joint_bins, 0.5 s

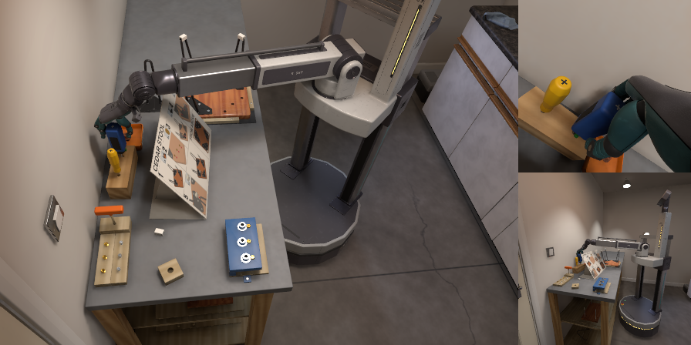R joints 26 95 231 -14 -59 21, 775 -388 183, 0 -3 -100, 71 -70 2, 66, tips 16 8 122, 21 88 123, 4 88 123, -13 86 120, -28 87 105. Torso joints 703. Base. Camera 1212 525 1192, -50 -36 -79, -65 76 7

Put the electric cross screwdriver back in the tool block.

128 136 130 129 120 126 183 128 128 128 128 127 128 128 127 128 128 128 128 128 128 128 128 128 128 128
